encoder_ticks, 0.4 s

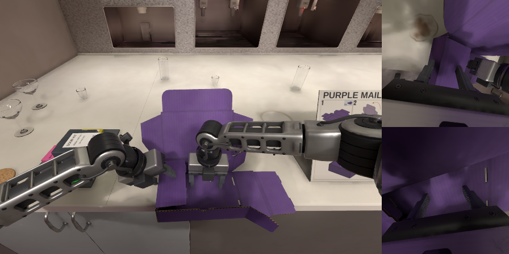R joints 77 19 -101 82 -101 73 -111, 458 -56 15, 1 0 -100, -5 -100 0, 80. L joints 42 40 -57 114 -127 70 -111, 438 75 79, 32 -42 -85, 6 -89 46, 52. Torso joints 475. Base. Head -1 38. Camera 123 -1 511, 79 -1 -62, -2 -100 0
2919,2261,900,2980,897,2882,785,80,2529,2502,1395,3348,600,2846,783,52,475,0,0,2048,2038,2483

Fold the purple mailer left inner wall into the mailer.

2901,2259,893,2964,895,2863,764,80,2575,2411,1282,3340,392,2999,870,46,474,0,0,2048,2037,2483
